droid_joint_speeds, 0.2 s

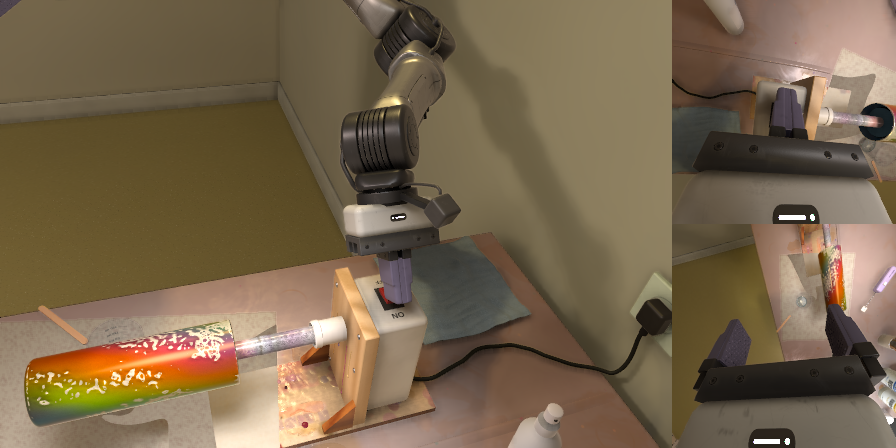R joints 74 43 -48 111 -83 89 -22, 496 -145 469, 13 56 -82, 99 -7 10, 94. L joints 57 30 -57 76 -142 67 39, 716 230 211, 59 -1 -81, -1 -100 1, 0. Torso joints 540. Camera 1103 3 674, -72 27 -64, 30 95 6

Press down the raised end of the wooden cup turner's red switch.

[0.00, 0.00, 0.00, 0.00, 0.00, 0.00, 0.00, 0.00, -0.01, 0.00, 0.00, -0.01, -0.01, -0.02, 0.00, 1.00, -0.001]
